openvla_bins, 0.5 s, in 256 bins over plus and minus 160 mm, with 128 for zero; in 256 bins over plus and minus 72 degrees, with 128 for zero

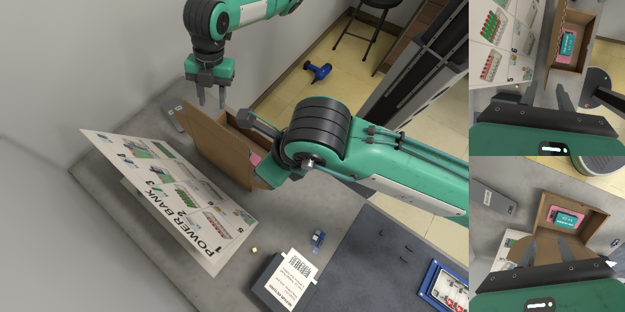R -60 -146 623, -2 62 78, 98 18 -12, 44. L 69 28 491, -17 27 95, 64 -70 32, 40. Base. Camera 697, -3 -43 -90

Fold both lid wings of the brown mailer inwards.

73 124 101 123 101 71 92 128 128 128 128 128 128 92 128 128 128
